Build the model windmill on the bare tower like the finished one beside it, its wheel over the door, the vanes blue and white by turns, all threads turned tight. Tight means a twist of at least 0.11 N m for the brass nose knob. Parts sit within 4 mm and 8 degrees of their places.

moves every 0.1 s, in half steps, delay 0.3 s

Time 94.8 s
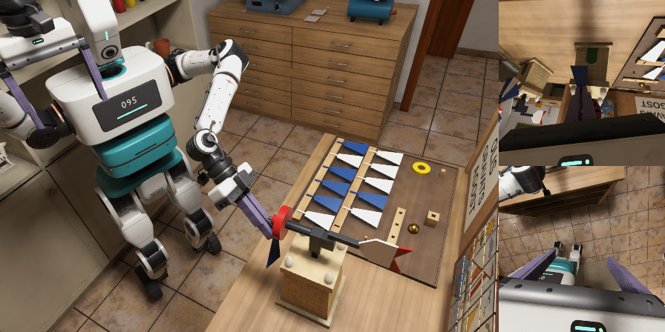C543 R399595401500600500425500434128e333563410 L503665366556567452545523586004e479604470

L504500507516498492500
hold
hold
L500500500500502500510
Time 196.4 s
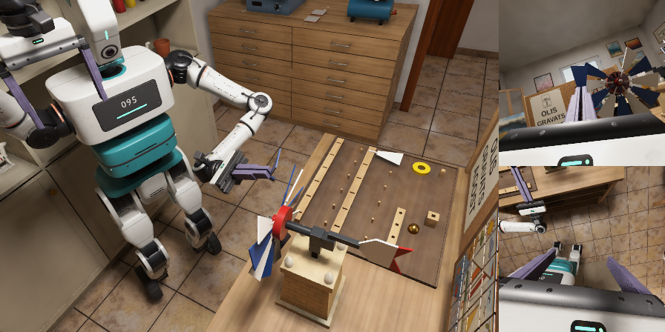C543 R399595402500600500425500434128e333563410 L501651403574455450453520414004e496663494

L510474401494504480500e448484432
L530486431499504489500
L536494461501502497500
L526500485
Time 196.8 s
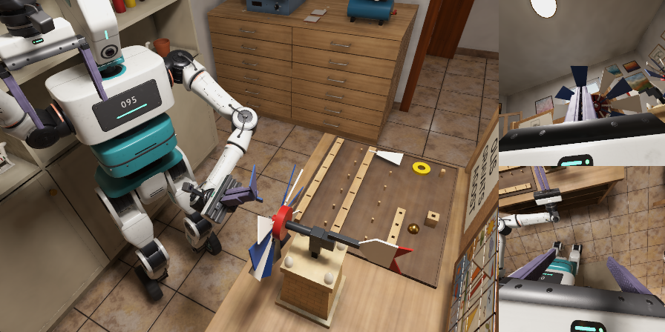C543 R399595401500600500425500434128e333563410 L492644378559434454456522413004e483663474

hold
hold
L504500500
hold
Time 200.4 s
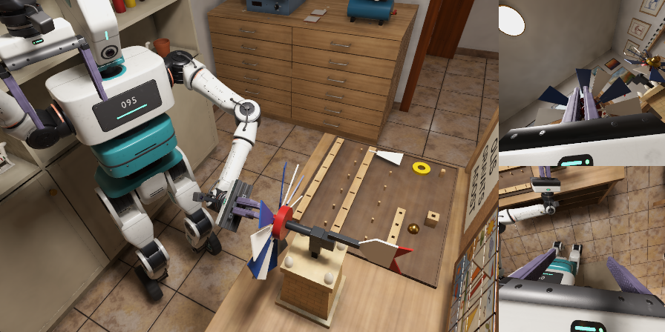C543 R399595401500600500425500434128e333563410 L495644368548440436460550423009e488656477

L574538601507492535500e538494593
L583540597507490535500e533488595
L588542594507490535500e527484596
L590540589507490535500e521480599
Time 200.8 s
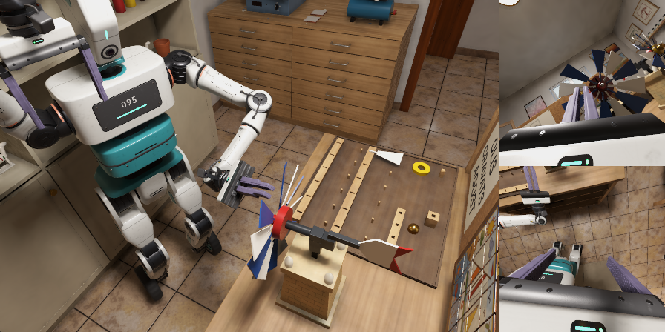C543 R399595402500600500425500434128e333563410 L504651390562455436454545424009e498658495

L591538586508490534500e514474598
L593540585508492534500e506468600
L595538584507492535500e500462597
L594538583508490534500
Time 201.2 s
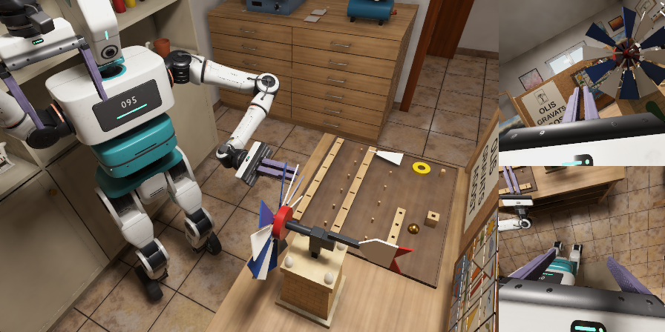C543 R399595401500600500425500434128e333563410 L523660411576477439448537423009e505654517

L593536581508490534500
L594538580508492534500
L594538580508492534500
L594538580508492534500
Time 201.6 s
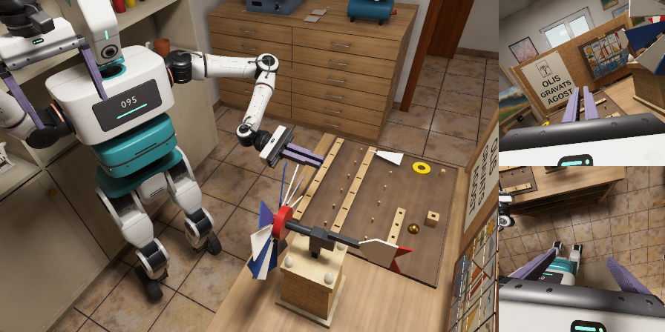C543 R399595402500600500425500434128e333563410 L544669430582502443445527421009e505646538

L592538579508492534500
L592538579508492534500
L590540580508492534500
L590542580508490534500e500484504
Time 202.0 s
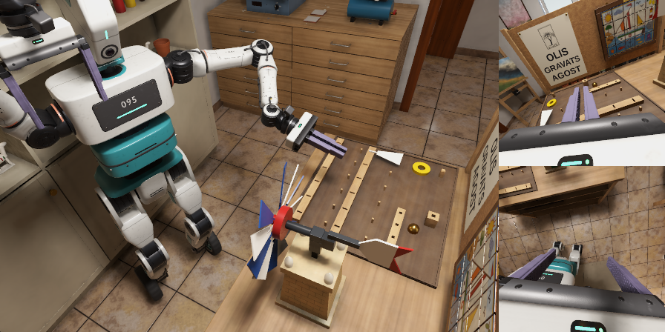C543 R399595402500600500425500434128e333563410 L565678448582527449444518419009e501640554

L587544579508490534500e507484492
L583548579508492534500
L575556572506494530500
L562564565506494526500
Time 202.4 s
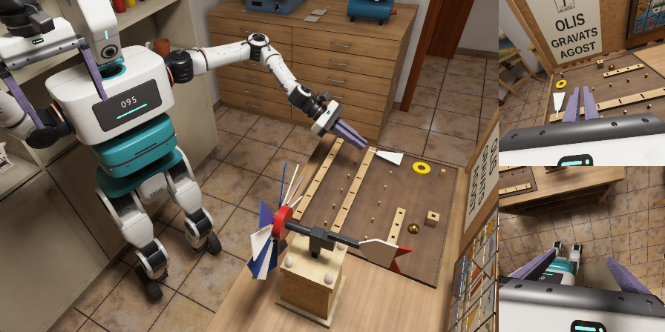C543 R399595402500600500425500434128e333563410 L585686465575550457446509416009e499636558

L541564544505496518500
L518556522
L505536509
hold
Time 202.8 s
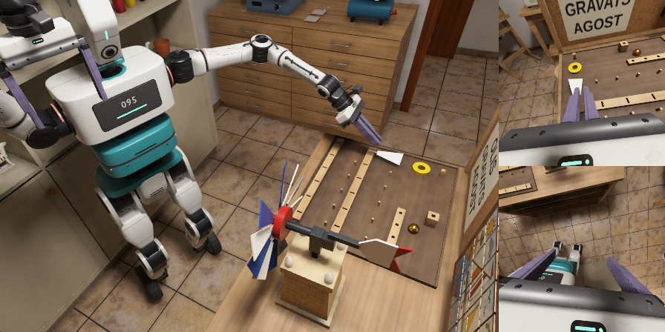C543 R399595402500600500425500434128e333563410 L602698481563568463449501414009e502636552

L500502500
hold
hold
hold
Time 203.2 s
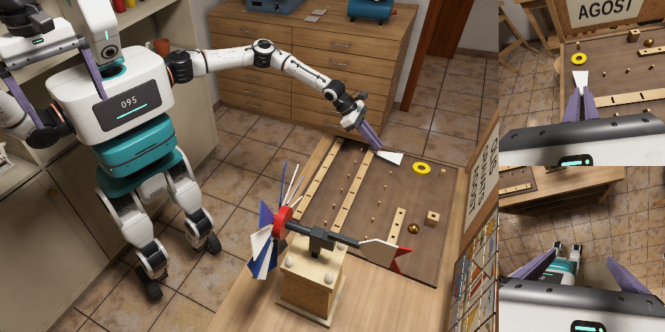C543 R399595402500600500425500434128e333563410 L605706484561570464450500414009e503639548

L498512501501498502506
L496524500
L497528499
L500522500
L500512500
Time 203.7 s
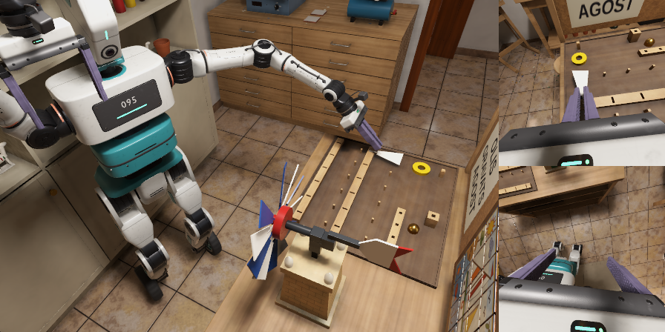C543 R399595402500600500425500434128e333563410 L605707484561571465450500413009e503639548

hold
hold
hold
hold
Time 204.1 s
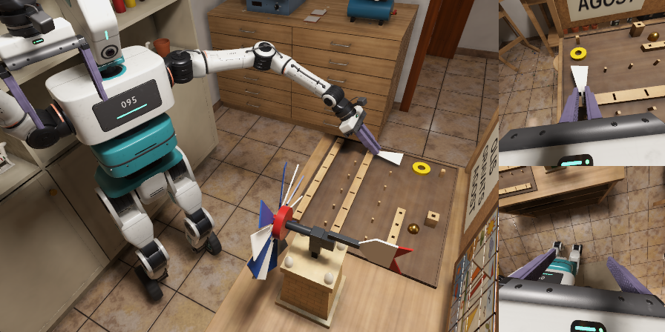C543 R399595401500600500425500434128e333563410 L604712484561571465451500413015e503640547

L500500500500500500485
hold
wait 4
L500490500
L500474500
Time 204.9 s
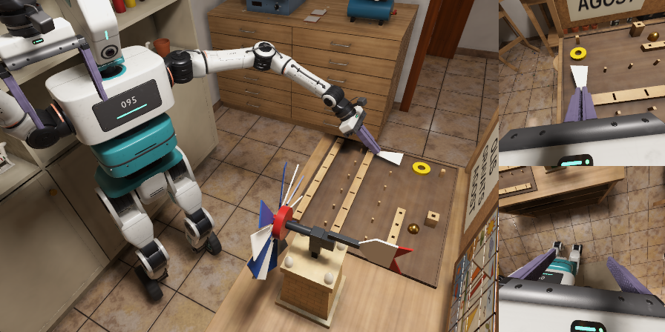C543 R399595401500600500425500434128e333563410 L604712484561571465451500413004e503640547

L496456497499500498500
L492444493496500493500
L483442484493498486500
L470446472488498477500
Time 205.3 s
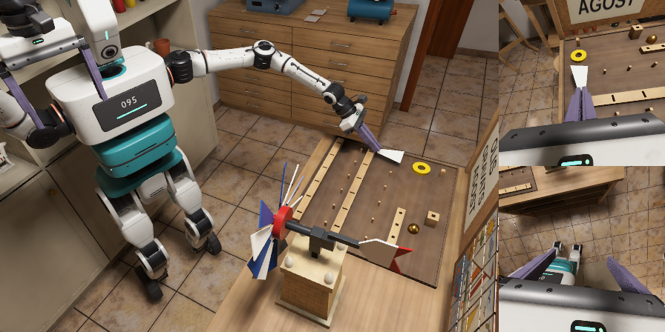C543 R399595401500600500425500434128e333563410 L604708484561571465451500413004e503640548

L459450465485500471500
L455452460483500471500
L455458460483500471500
L454464458484500472500
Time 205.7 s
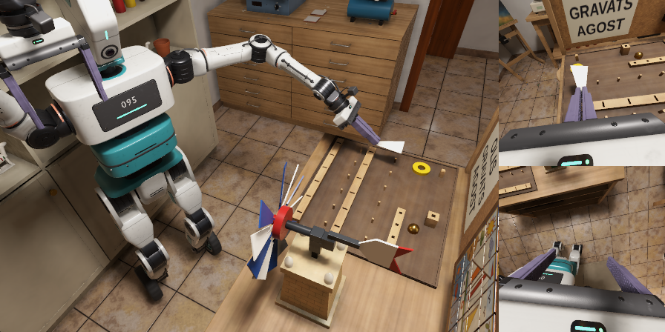C543 R399595401500600500425500434128e333563410 L599695480571559462452501412004e500637555

L451464457483500471500
L441458449482498464500
L422450434478498457500e511518478
L408444426475500455500e519524459
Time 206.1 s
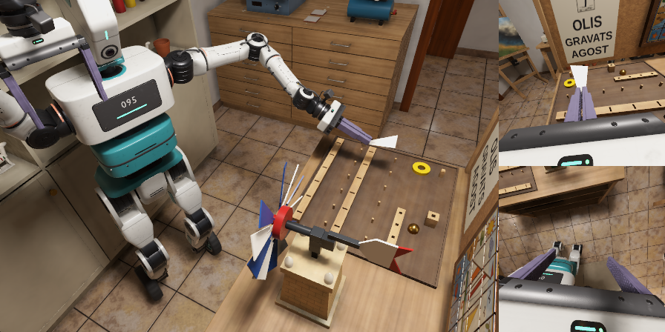C543 R399595401500600500425500434128e333563410 L588687471581538456452501412004e497638562

L405444423476500456500
L404452426477500460500
L404454426478498462500
L403456424482498464500
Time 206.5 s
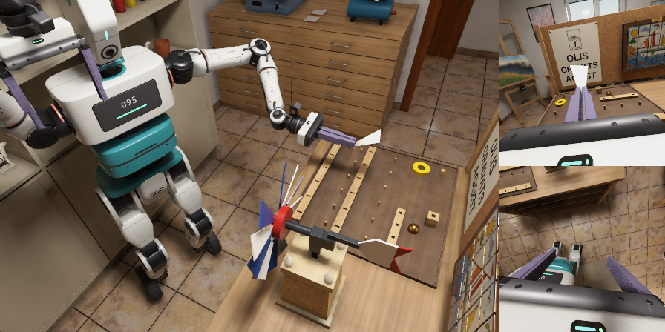C543 R399595401500600500425500434128e333563410 L570676456588503453453501412004e499642557

L405458423483498466500e508554402
L405460423484500468500e501548396
L406460422485500470500e492546396
L408464421486498473500e484542394
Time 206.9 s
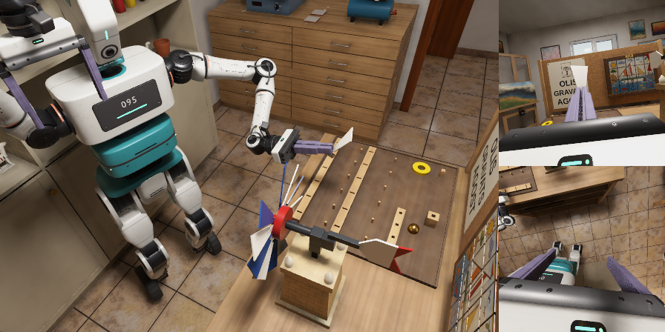C543 R399595401500600500425500434128e333563410 L548666440585472456454500411004e503653540

L409464418488498477500e477534393
L409464414489500479500e471526394
L413464412490502480500e461524397
L415466408492502484500e449530405
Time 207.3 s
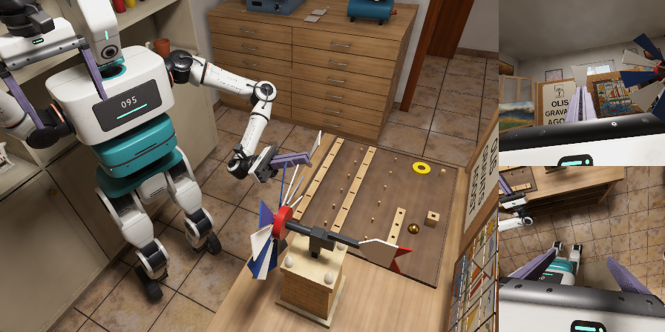C543 R399595402500600500425500434128e333563410 L527657422577449461455500411004e501664517

L421468406493500486500
L428470402494500488500
L434466397495502489500
L454472396499502494500
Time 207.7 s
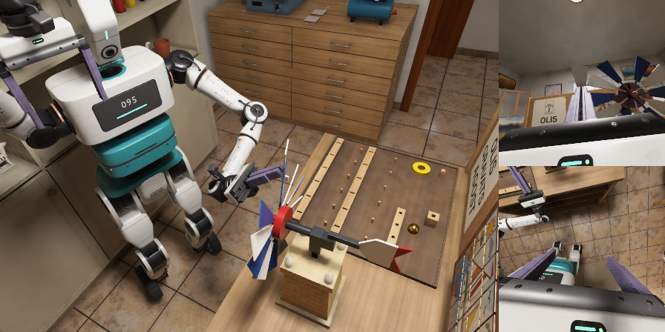C543 R399595402500600500425500434128e333563410 L508650402569436466455499411004e492670494

L479476401500502496500
L506484423
L526494451
L528500477
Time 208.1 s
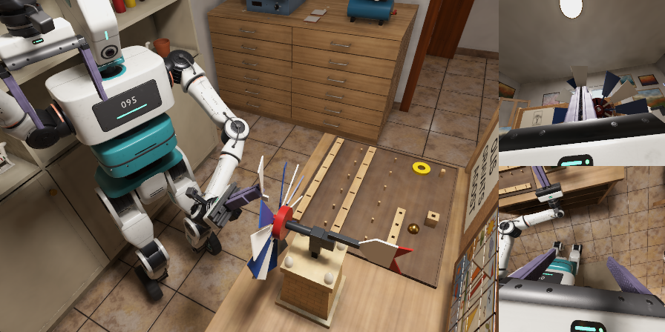C543 R399595401500600500425500434128e333563410 L496643380564429469455499411004e476670472

L516502492
hold
hold
hold
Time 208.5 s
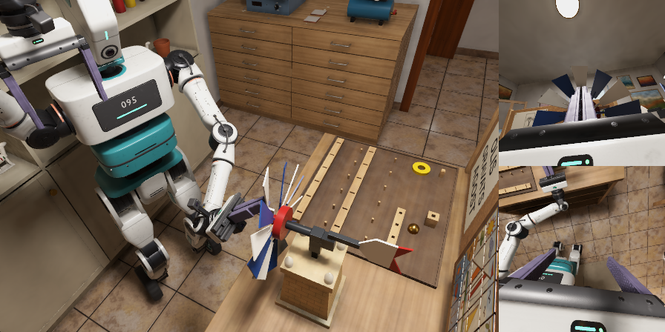C543 R399595402500600500425500434128e333563410 L499641371563429468454499411004e467667463

L504500498502500499500
L506500495506500495500
L507500492508500494500
L510500493
L511500495
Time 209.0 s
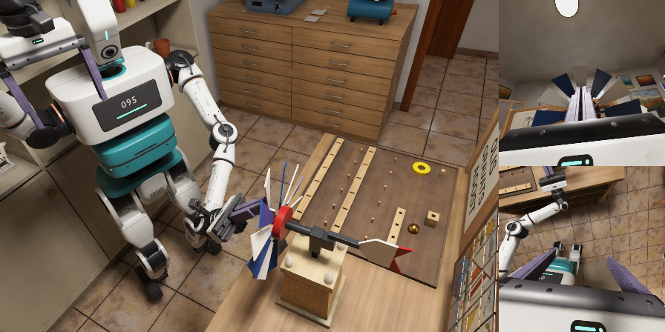C543 R399595401500600500425500434128e333563410 L500641370563429468454500411004e467667463

L508500494
L508500494502500499500
L510500493504500498500
L511500495504500498500
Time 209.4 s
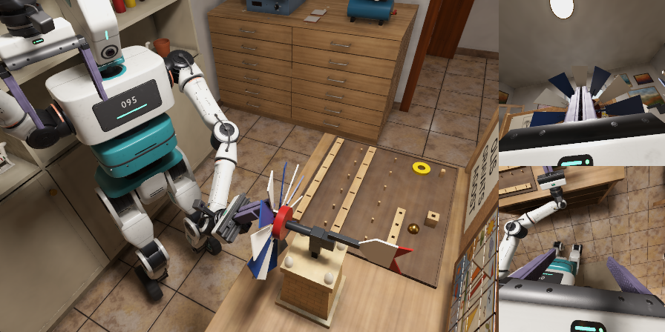C543 R399595401500600500425500434128e333563410 L502641369561429465454504411004e468667463

L505500493511500495500e519490506
L499500489520498490500
L498502492516500492500
L501502497507500496500
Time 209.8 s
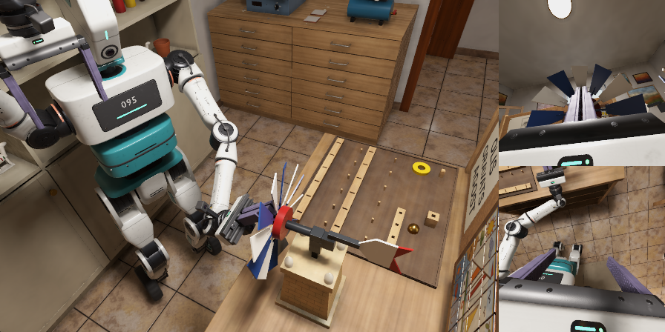C543 R399595401500600500425500434128e333563410 L504641367560429464454506411004e468666463

hold
hold
L502500499500500500510
L502500499500500500506
